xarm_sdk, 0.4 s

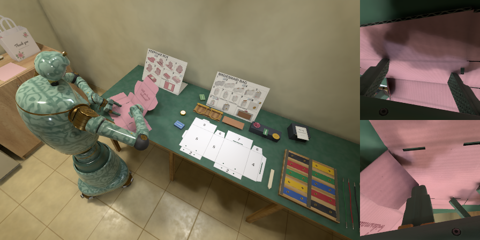R 433 -139 56, 30 57 -77, -95 23 -20, 0. L 374 8 18, 54 -50 -68, 68 73 0, 91. Base. Camera -58 -972 1109, 49 38 -78, 65 -76 3
right.set_servo_cartesian([433.5, -138.7, 56.4, -165.3, 37.6, -94.6])
right.set_gripper_position(0)
left.set_servo_cartesian([374.4, 8.2, 18.1, -180.0, 46.9, 137.2])
left.set_gripper_position(702)
base.move(0.0, 0.0, 0.0)

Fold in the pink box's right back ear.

right.set_servo_cartesian([381.0, -136.6, 77.0, -169.8, 25.5, -98.8])
right.set_gripper_position(217)
left.set_servo_cartesian([390.7, 3.3, 33.9, -176.8, 37.4, 144.0])
left.set_gripper_position(725)
base.move(0.1, -0.1, 0.0)
